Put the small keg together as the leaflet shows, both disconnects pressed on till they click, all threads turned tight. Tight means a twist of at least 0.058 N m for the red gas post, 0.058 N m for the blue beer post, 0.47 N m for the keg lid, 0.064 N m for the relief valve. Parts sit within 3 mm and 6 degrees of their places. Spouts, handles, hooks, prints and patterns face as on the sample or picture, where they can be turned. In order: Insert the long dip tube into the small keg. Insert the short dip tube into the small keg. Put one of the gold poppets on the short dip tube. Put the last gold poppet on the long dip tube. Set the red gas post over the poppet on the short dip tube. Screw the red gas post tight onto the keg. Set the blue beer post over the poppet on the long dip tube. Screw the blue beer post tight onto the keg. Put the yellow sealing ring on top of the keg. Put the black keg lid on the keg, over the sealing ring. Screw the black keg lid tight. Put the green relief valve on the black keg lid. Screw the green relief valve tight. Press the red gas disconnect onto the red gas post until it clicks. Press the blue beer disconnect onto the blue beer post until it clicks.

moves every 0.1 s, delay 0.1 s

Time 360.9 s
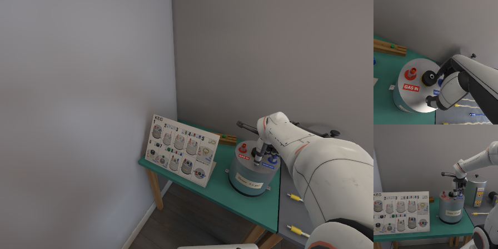C538 R586638365500600500572500569044t521521677i520610678m509562606r486557594l470555585e531539248

R500484513
R499489518i501499500
R499492519i499507501
R499495515i499508501
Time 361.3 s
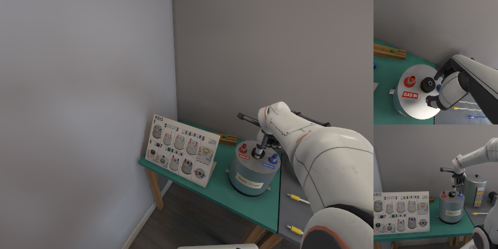C538 R586633372500600500572500569041t521522677i523605678m509562606r486557594l470555585e533539252

hold
hold
hold
Ri499501500
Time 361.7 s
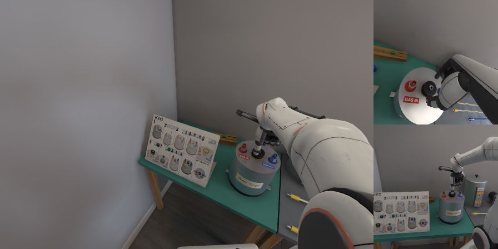C538 R586632374500600500572500569043t521522677i522610678m509562606r486557594l470555585e534539254

Rt500496501i500507501m499500506
Rt500485502i504515502m498502528
Rt500473501i508528501m498531559
R500499500t500469498i506529498m499576562
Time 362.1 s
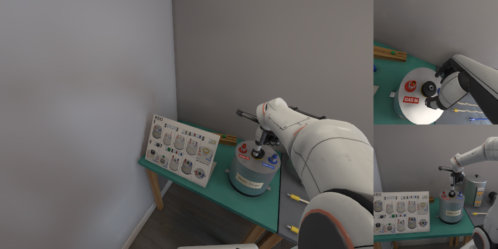C538 R586632374500600501572500569070t521506679i526628680m507566639r486557594l470555585e534539254

Rt500478497i505516498m502573540
Ri506509498m502552512
Ri505504499m502523500
hold
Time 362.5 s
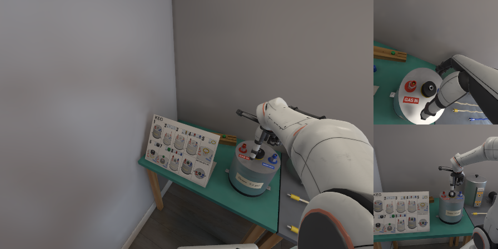C538 R586632374500600501572500569137t521485675i533648677m509644679r486557594l470555585e534539254

R500500499500499500500t500503501i500496501m500497499
R499500499500493500500t500506501m500495500
R498500499500486500500t500508501i500494500m500495500
R499500500500482500500t500506501i500496500m500495500
